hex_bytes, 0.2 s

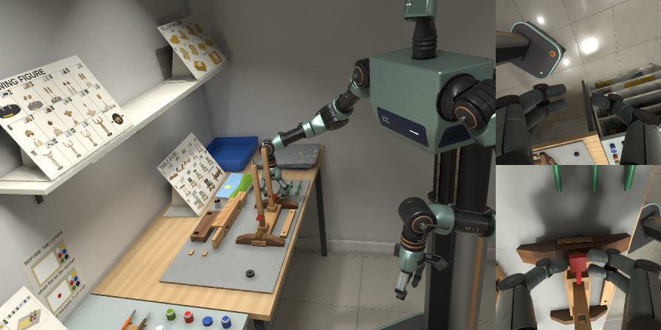R -12 932 1604, 3 98 -18, 96 -8 -28, 25, tips 0 -22 129, 12 20 130, -12 20 131. L 303 813 830, -7 100 2, -63 -3 -78, 32, tips 0 25 130, 12 -24 131, -12 -24 131. Base. Camera 992, -6 42 90, 99 15 0

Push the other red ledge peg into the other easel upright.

8017FE80681483B810CAA800800800800800800800800800800800800800800800BF9800800800800800800800800800800800800
